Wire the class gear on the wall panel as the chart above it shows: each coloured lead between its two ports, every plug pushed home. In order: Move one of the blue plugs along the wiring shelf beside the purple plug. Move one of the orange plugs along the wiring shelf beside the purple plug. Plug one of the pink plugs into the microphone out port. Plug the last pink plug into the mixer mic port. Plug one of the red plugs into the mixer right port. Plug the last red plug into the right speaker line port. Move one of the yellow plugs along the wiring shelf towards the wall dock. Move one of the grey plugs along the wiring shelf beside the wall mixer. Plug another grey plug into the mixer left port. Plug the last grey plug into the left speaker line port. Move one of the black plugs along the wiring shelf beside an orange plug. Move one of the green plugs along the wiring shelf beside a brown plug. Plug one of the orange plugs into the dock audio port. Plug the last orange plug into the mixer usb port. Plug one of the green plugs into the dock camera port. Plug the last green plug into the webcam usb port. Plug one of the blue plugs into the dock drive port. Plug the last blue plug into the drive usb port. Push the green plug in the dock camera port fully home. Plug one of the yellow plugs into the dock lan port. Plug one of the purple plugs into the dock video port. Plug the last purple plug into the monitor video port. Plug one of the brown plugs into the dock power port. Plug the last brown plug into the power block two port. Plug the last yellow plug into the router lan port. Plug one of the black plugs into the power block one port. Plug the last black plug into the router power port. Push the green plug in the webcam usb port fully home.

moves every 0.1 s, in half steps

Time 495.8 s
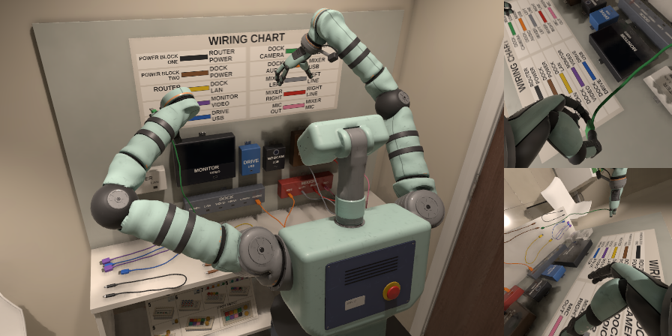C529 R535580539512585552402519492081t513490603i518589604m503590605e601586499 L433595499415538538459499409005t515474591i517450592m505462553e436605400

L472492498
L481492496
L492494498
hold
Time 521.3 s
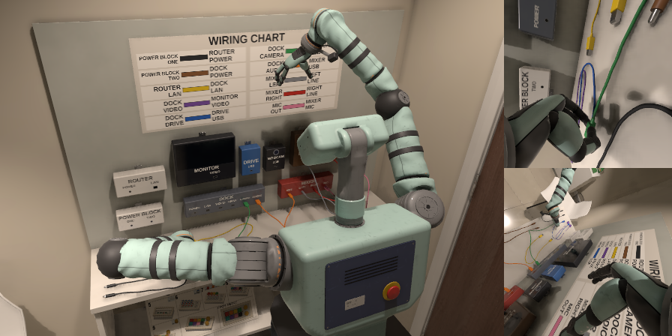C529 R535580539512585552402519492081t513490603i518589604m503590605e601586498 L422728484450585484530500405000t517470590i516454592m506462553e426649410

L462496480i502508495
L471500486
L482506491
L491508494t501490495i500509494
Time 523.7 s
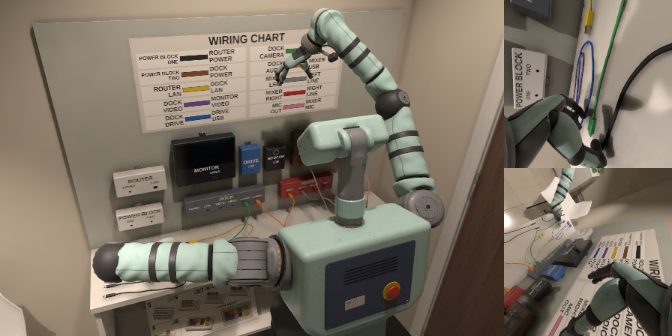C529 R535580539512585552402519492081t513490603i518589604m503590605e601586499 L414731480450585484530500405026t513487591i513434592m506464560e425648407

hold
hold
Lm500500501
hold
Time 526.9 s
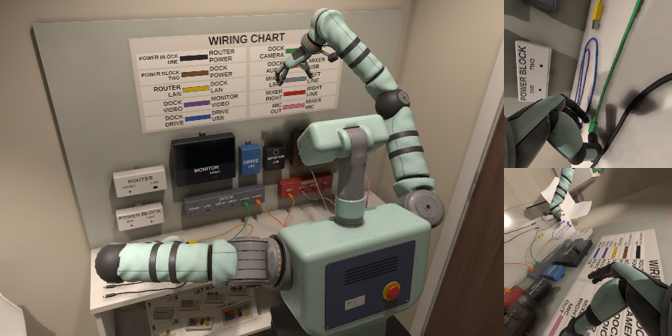C529 R535580539512585552402519492081t513490603i518589604m503590605e601586498 L415730481452586482541503409010t514477590i515446591m505463562e426650409

Li500499501
L503500501
L504504502501498502500
L503504501
L503502501
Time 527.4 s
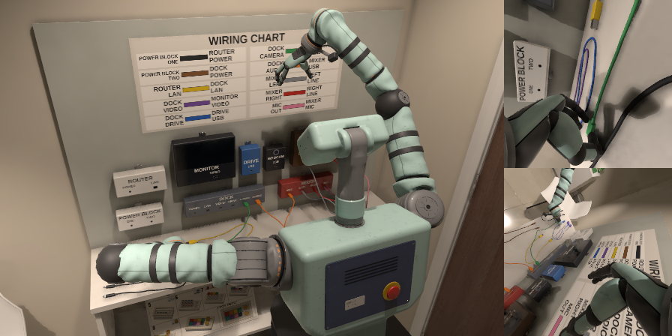C529 R536580539512585552402519492081t513490603i518589604m503590605e601586499 L415731481452586481542504409010t514477590i515445592m505463562e426652409

L503502501498500501500
Lt501500501
L502502499500500500500
Lt502499501
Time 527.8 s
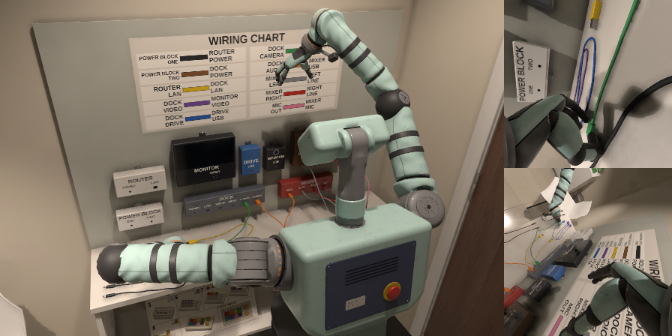C529 R536580539512585552402518492081t513490603i518589604m503590605e601586499 L415731482451585481542504409010t513477590i515445591m505463562e426652410

Lt502497500i500503500
Lt501495500i500505500
hold
Li501505500
Li501505500
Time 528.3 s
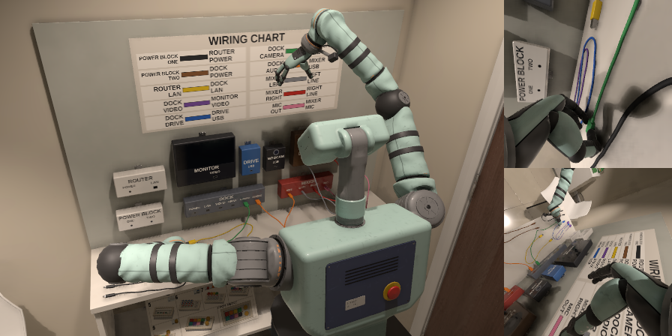C529 R536580539512585552402519492081t513490603i518589604m503590605e601586499 L415731482451585481542504409004t514472590i515448591m505464562e426652410

hold
Lt501502500i500501500
Lt501497498i501504498m501500498
Lt501493496i501508495m501500497
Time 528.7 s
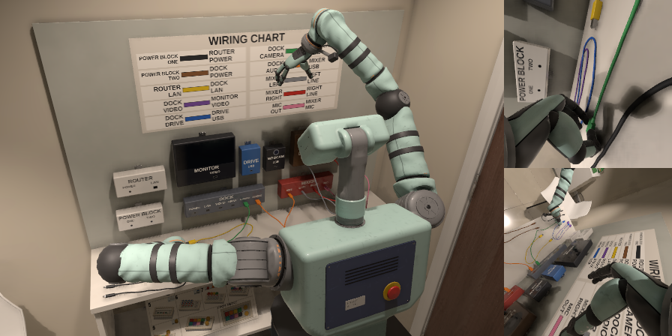C529 R536580539512585552402519492081t513490603i518589604m503590605e601586499 L415731482451585481542504409004t514473590i515450591m505464562e426652410

Lt501491496i501509495
Lt501491496i501509496m500500497
Lm500500497
hold
Lt502491496i502510496m500500497
hold
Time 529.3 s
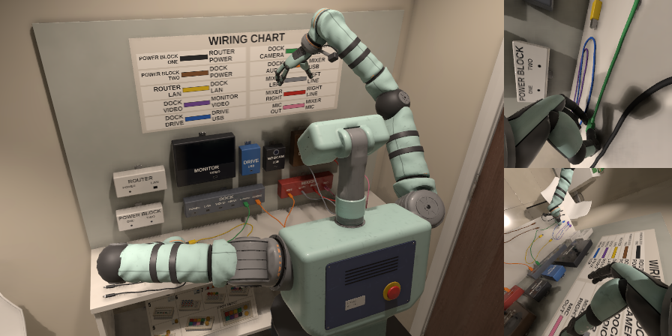C529 R536580539512585552402518492081t513490603i518589604m503590605e601586499 L415731482451585481542504409002t514472589i515450591m506463557e426652410

L503500498t502488495i502512494m500500498
L503490498t503482490i504517489m500499498
L503478498t503480489i503518488
L502462499i500518488m500499498
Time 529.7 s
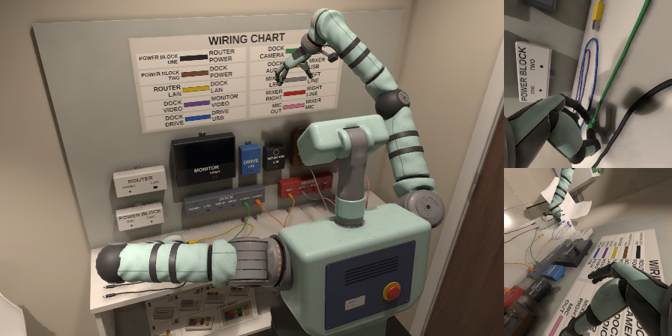C529 R535580539512585552402519492081t513490603i518589604m503590605e601586499 L415730482451585481542504409002t514471590i518451591m506463554e426651409

L502446499t503485492i502515491
L503424501t502489494i502511494m500499498
L503406498t502490495i502510495
L503396498t502489494i502511494
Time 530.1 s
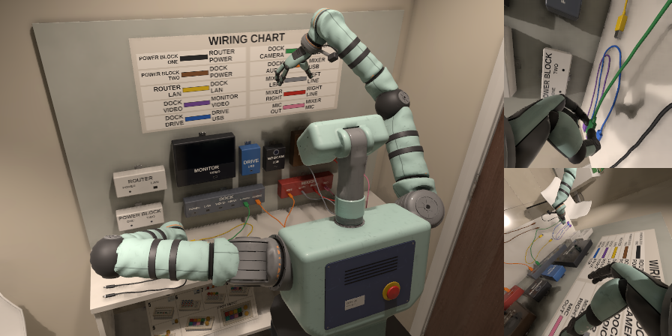C529 R535580539512585552402519492081t513490603i518589604m503590605e601586498 L415717482451585481541504409003t515472590i515451592m506462552e426642405

L502400499t502487492i503513492m500500501
L502436499t502485491i502515490
L503476501t502483490i504516489
hold
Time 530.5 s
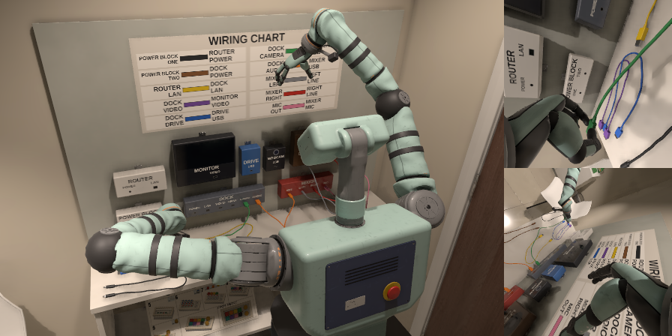C529 R536580539512585552402519492081t513490603i518589604m503590605e601586499 L415701481451585481541504409003t515472590i515451592m506462553e426635402

Lt501487493i502512493m500500499
Lt501490495i502510495
Li501510494
hold
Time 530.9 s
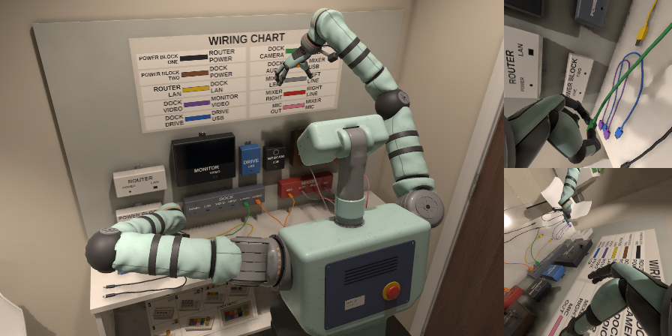C529 R535580539512585552402519492081t513490603i518589604m503590605e601586499 L415701482451585481542504409003t515472590i516451592m506462552e426635402

L503498498
hold
hold
L502496499
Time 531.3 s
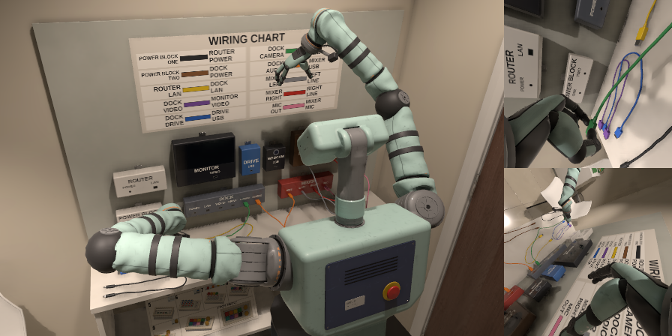C529 R535580539512585552402519492081t513490603i518589604m503590605e601586499 L415701482451585481542504409003t515472591i515451592m506462552e426635402

hold
hold
hold
hold
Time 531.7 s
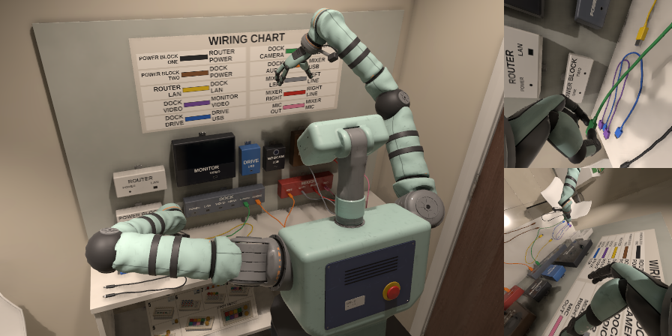C529 R535580539512585552402519492081t513490603i518589604m503590605e601586499 L415701482451585481542504409003t515472591i515451592m506462552e426635402

L515472504500506500500
L528446510498514501500
L538426513498518501500
L545414515498520501500e506470498
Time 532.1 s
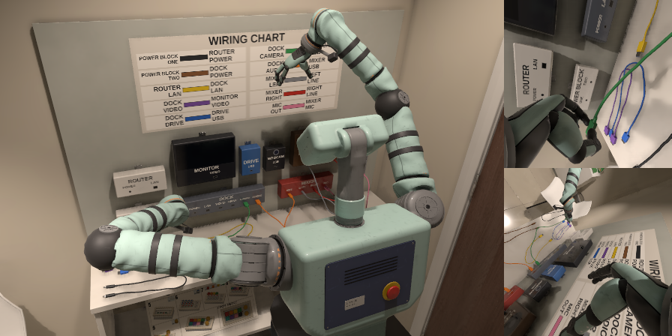C529 R535580539512585552402519492081t513490603i518589604m503590605e601586499 L420691484449585485533503406003t515472591i515452592m506462552e427632400

L549406518497524502500t501487493i503512493m500501501e506468498
L550406519497524502500t501485491i503513491
L552408520497524499500t502483490i504515489
L555410520497524499500t502481489i504517488
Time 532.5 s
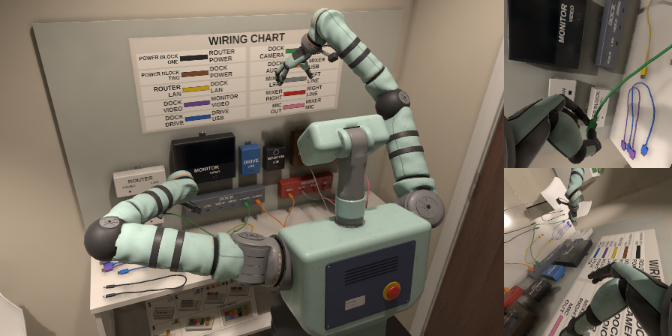C529 R536580539512585552402519492081t513490603i518589604m503590605e601586499 L429674488446584492518502402003t515472591i515451592m506462553e428626400

L562416523498526501500t502480487i504519486
L571424529498528501500t503479486
L579436533498530501500i504519485
L584448534500530500500i504519485
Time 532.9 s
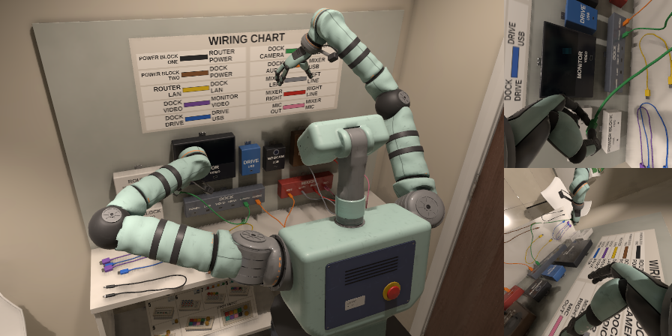C529 R535580539512585552402519492081t513490603i518589604m503590605e601586499 L445655495445584503494500400002t515472591i516452592m506463553e428623408

L590456535500530500500
L591458537500530500500
L591460537500530500500
L591460537502530499500e520484568
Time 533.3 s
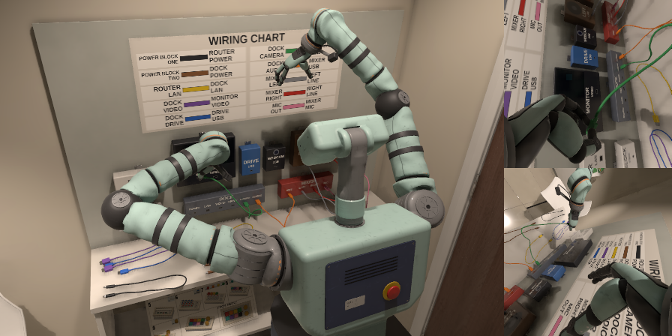C529 R535580539512585552402519492081t513490603i518589604m503590605e601586498 L465647504447583515472499404002t515472591i516452592m506463553e431622423

L593462536502532499500t502481487i504518487e525484568
L593466536500532500500t502479485i504519485e527492571
L590476540500532500500
L591486544502532499500
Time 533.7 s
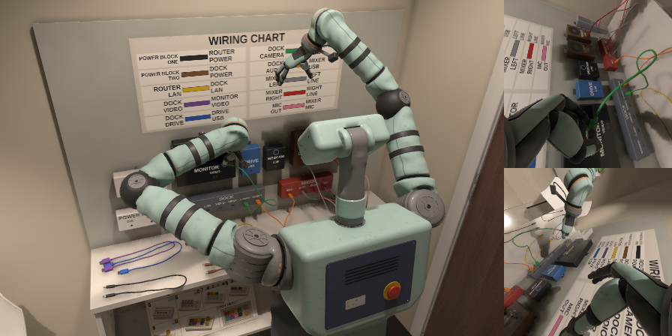C529 R536580539512585552402519492081t513490603i518589604m503590605e601586499 L485640513452584527450499414002t515472591i516451592m506463553e437619438

L592496546502534499500
L592506546502536499500
L588512546502534499500
L587516549502534499500
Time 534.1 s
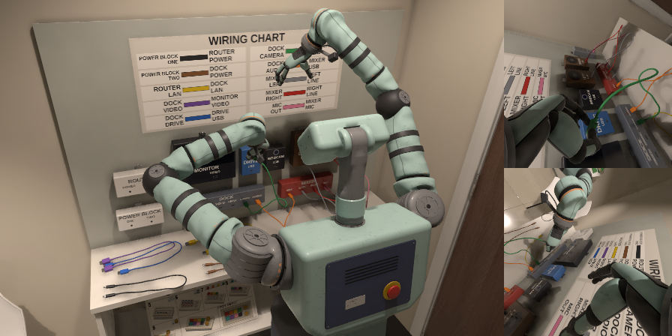C529 R536580540512585552402519492081t513490603i518589604m503590605e601586499 L505641524461584538429499429002t515472591i516451592m506463553e446623454

L587518549502534499500
L587520549502534499500
L581524551499534498500
L572530555496534498500
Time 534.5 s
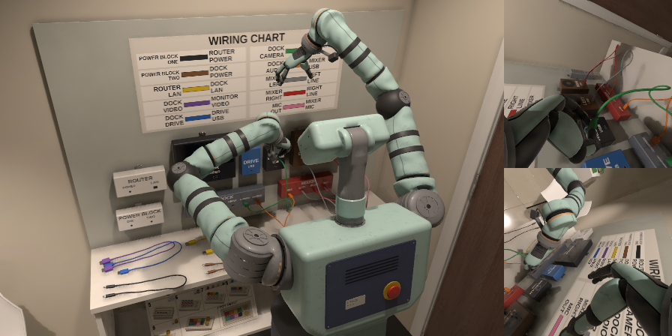C529 R536580540512585552402519492081t513490603i518589604m503590605e601586499 L525646535472584546413499450002t515472591i516451592m506463553e458629467

L544544560492528496500
L513554561487522495500
L496550551487516495500
L490542538488510496500
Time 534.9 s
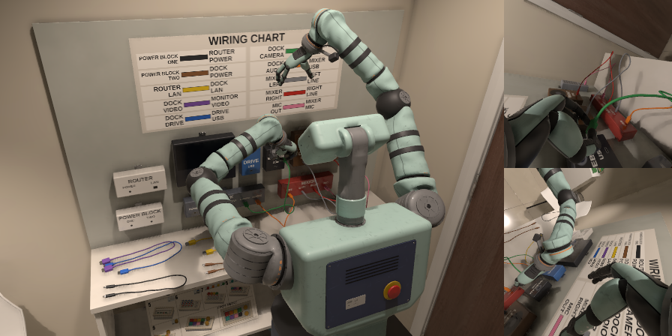C529 R536580540512585552402518492081t513490603i518589604m503590605e601586499 L531657548483589541406497466002t515472591i516451592m506463553e468638474

L490530528492506498500
L495522518494504499500
L498510508
Lt501480487i504518487
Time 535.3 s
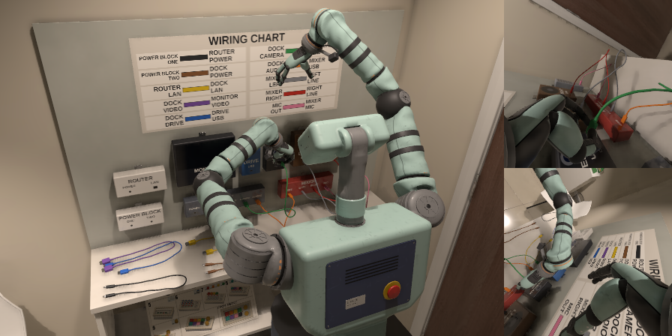C529 R536580540512585552402518492081t513490603i518589604m503590605e601586498 L530662553485592537405496470002t515472591i516451592m506463553e472641476

Lt501484490i503515490m500499499
Lt500489493i502511493
Lt500490494i502510494
hold
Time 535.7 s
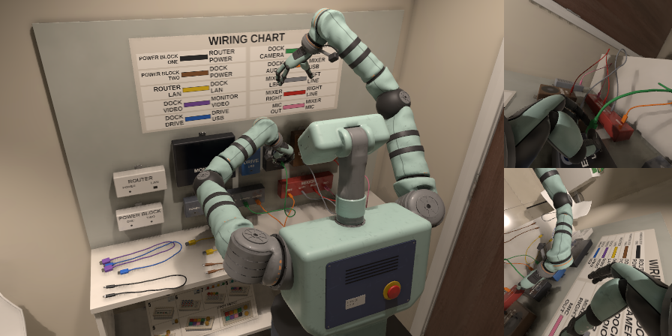C529 R536580540512585552402518492081t513490603i518589604m503590605e602586499 L530662553485592537405497470003t515472591i515451592m506462552e472641476

L498498497
hold
hold
hold
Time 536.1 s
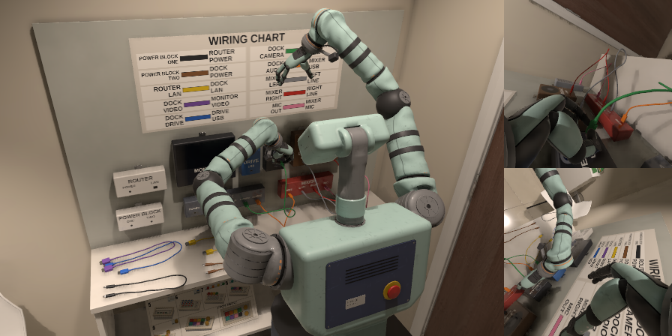C529 R536580540512585552402518492081t513490603i518589604m503590605e601586499 L530663553485592537405497470003t514472591i515451592m506462552e471641476

L496514505499496498500
L492530513499490496500
L492534513501490494500
L494528512499492496500
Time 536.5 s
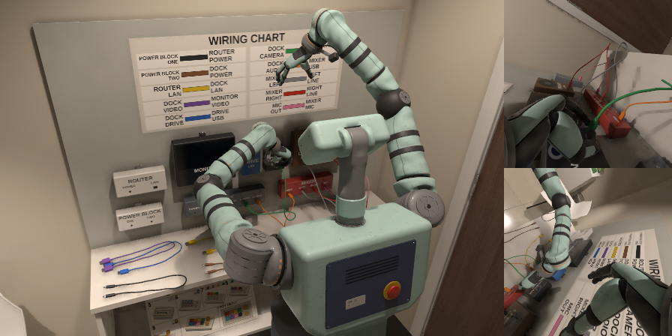C529 R536580540512585552402518492081t513490603i518589604m503590605e601586499 L528668555485592536406499465003t514472591i515451592m506462552e471645476

L495518511497496499500
L495512511493500505500
L495504511492504506500
L497500507492504506500t501488494i502511493m500500501
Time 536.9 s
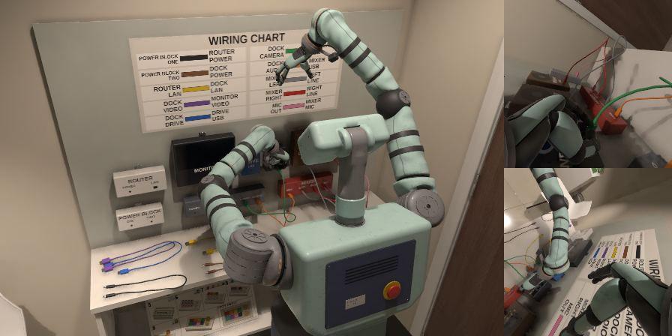C529 R536580540512585552402518492081t513490603i518589604m503590605e601586499 L527672558484593532407496465003t514472590i515451592m506462552e475645478

Lt501486493i503513492
Lt501487493i501512492
L501496497t501490495i499509494
hold
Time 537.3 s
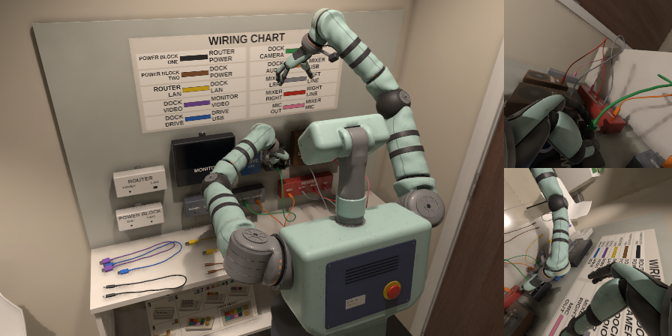C529 R536580540512585552402518492081t513490603i518589604m503590605e601586499 L527672559482594530406494465002t513471590i517451592m506462553e477644478

Li500510494
Lt503490495
hold
L499496498503492493500
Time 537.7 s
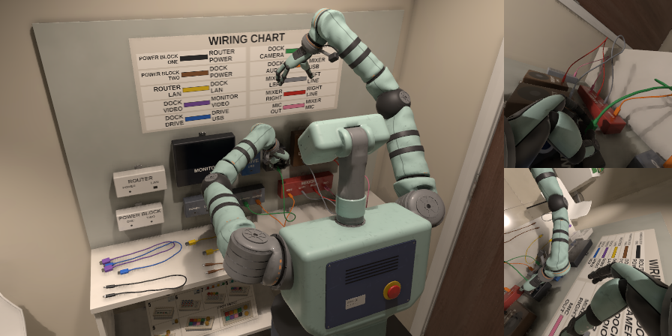C529 R536580540512585552402518492081t513490603i518589604m503590605e602586499 L527672559482594530406494465003t513472590i516451592m506462553e477644478

L497496499506482484500
L497496502506484484500
L496496505503492493500
L496496508t502489494
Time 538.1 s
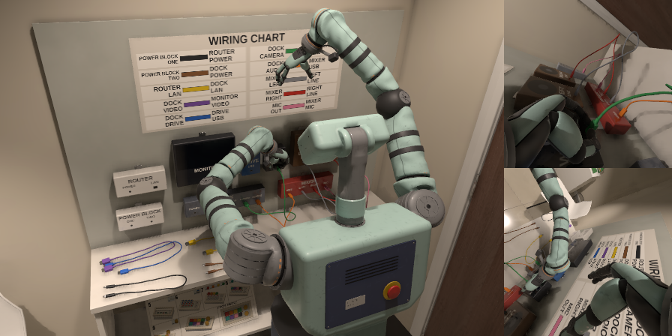C529 R536580539512585552402518492081t513490603i518589604m503590605e602586499 L527672560488594531410503456003t515472590i516451592m506462553e474646477

L495496511497500502500t502487493i502513492
L495498511495502503500t501485491i502515490
L495498511495504503500t501483489i503516488
L494498509t501480488i504518487
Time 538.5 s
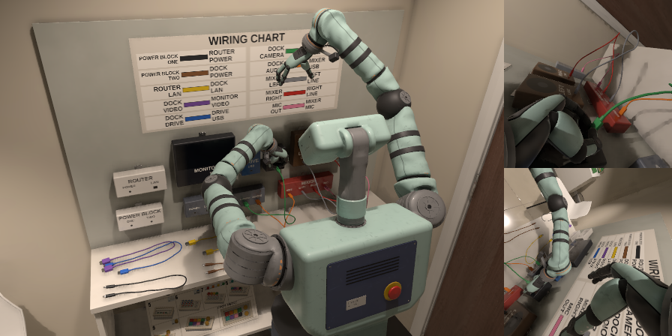C529 R536580539512585552402518492081t513490603i518589604m503590605e601586499 L526672561487595529409500457003t517472591i516452592m506462553e477645478

Lt501478486i504519486
hold
Lt501478484
hold
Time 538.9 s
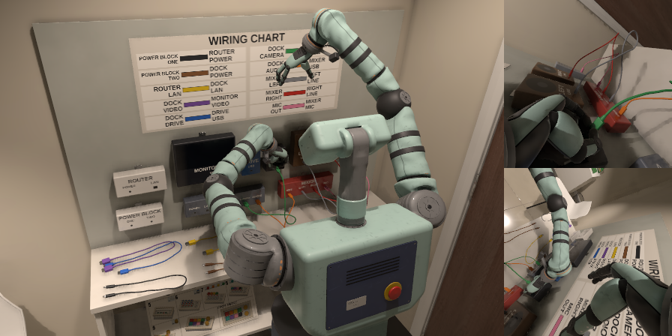C529 R536580539512585552402518492081t513490603i518589604m503590605e601586499 L526672562487595529409500458003t517473592i516454590m505462552e478645478

Lt500477482i503516489
Lt500476481i502512495
Lt502482487i500506503
hold
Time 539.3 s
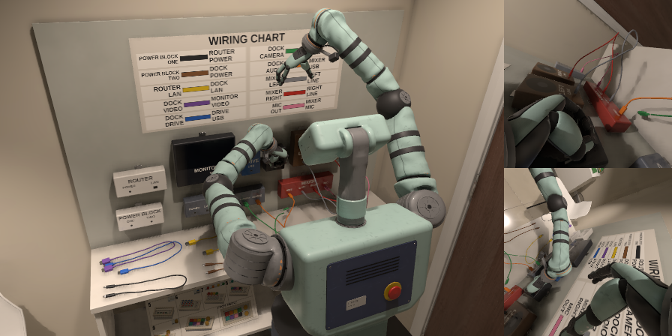C529 R536580539512585552402518492081t513490603i518589604m503590605e601586499 L526671562486595529409500458000t515465589i519466579m505462552e478645478

Lt502487494i499500508m500500501
Lt500498500i498491511m500501504
Lt500497499i498491510m500501506
Lm500501507
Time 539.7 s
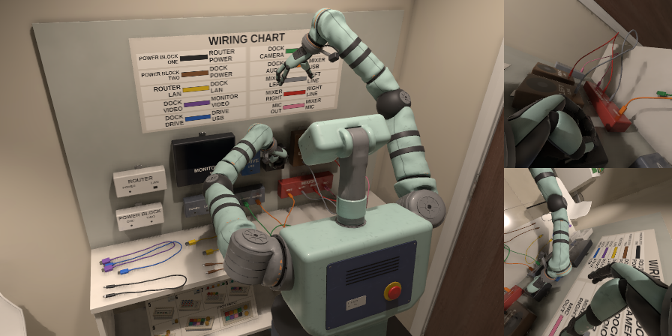C529 R536580539512585552402518492081t513490603i518589604m503590605e601586499 L526671562486595529409500458000t514468593i518465584m505463555e478645478

Lm500500506
Lm501499505
Lm501499504
Lm501499504
hold
Lm500498503
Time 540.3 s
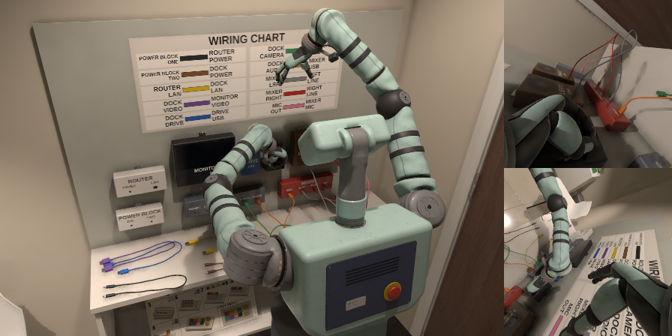C529 R536580539512585552402518492081t513490603i518589604m503590605e601586499 L526671562487595530409500458000t513467594i518465584m505465560e477645478

hold
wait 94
L505498489t501497497i498492506m501499501
L512500472t501503498i497486508
L518502451498502501500t501510497i497479507m500499501
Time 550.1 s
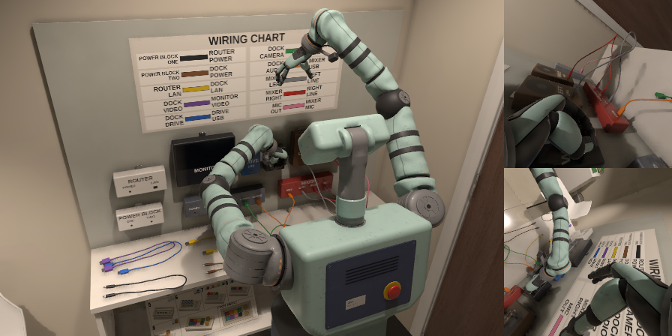C529 R536580540512585552402518492081t513490603i518589604m503590605e601586499 L527672559487595529409500458000t513468593i518463585m505464561e475645477

L517506437498510501500t501513497i497481506
L510518440500522500500i498486502m500499501
L500530451500532500500m500500501
L494536463497536499500
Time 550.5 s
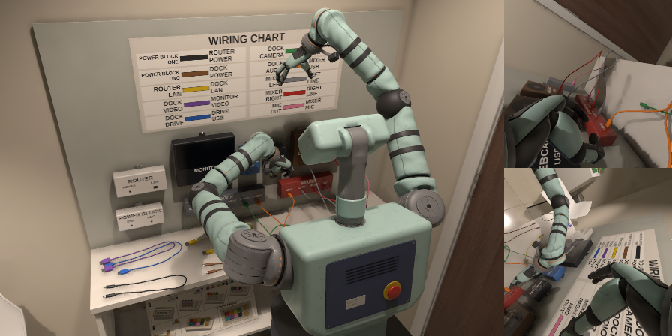C529 R536580539512585552402518492081t513490603i518589604m503590605e602586499 L529676548490594532404500471014t514480590i514442591m505463562e467651474

L493538466497538499500
L493538466500538500500i500499500
L495536465500538500500
L494534463500536500500
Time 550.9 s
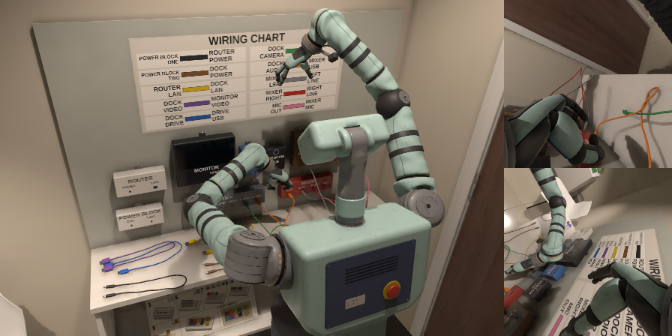C529 R536580540512585552402518492081t513490603i518589604m503590605e601586499 L528685541500595533400500500016t514480590i514441592m505464562e464659471

L494536463500536500500
L493542466500536500500
L493548468500536500500
L494558470500536500500
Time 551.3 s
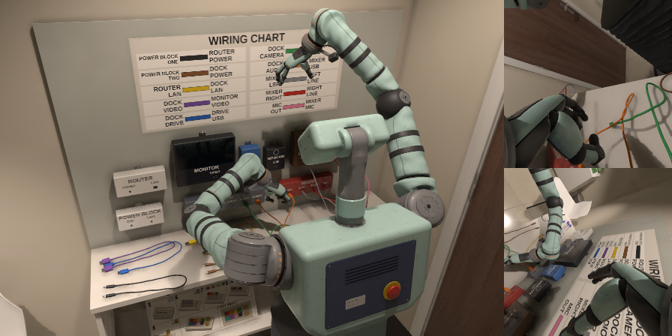C529 R536580540512585552402518492081t513490603i518589604m503590605e601586499 L526695533509594532404500527016t514480590i514441592m505464562e463666468

L492566471500536500500
L494568477500528500500
L496566483501520502500
L498556489
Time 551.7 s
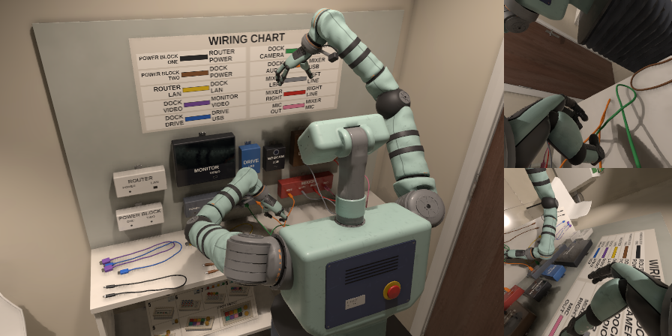C529 R536580540512585552402518492081t513490603i518589604m503590605e601586499 L525711529516594530412500548016t514480590i514441592m505464562e465674466

L501542494500502500500
L501532497
L501522497
L501510497
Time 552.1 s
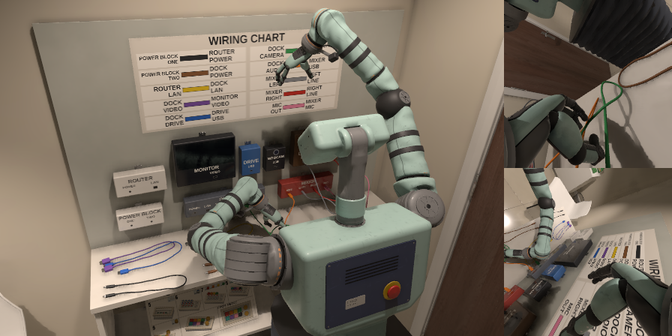C529 R536580540512585552402518492081t513490603i518589604m503590605e601586499 L525719528517594530413500549016t514480590i514441592m505464562e467679464

hold
hold
Lt500497500i500503500
Lt500495500i500505500
hold
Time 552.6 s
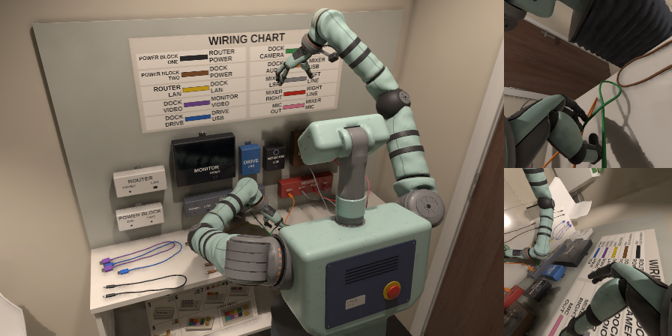C529 R536580540512585552402518492081t513490603i518589604m503590605e601586499 L525719528516594530413500549013t514478591i514443592m505464562e467679464

Li501505500
Li501505500
Lt501499500i501505500
Lt500498500i500505500
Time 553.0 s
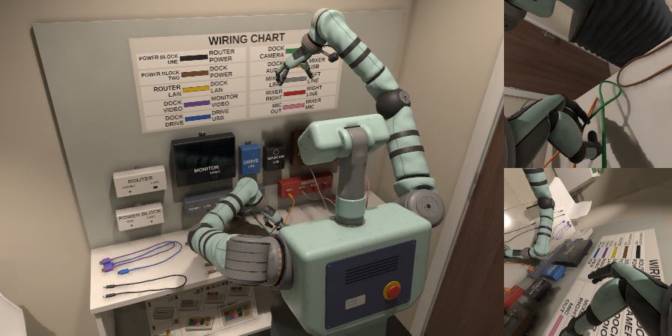C529 R536580540512585552402518492081t513490603i518589604m503590605e601586499 L525719528516594530413500549007t514475591i515448592m505464562e467679464

Lt500497500i500505500
Lt500497500i500505500
Lt500497500i501505500
Lt500496500i501505500
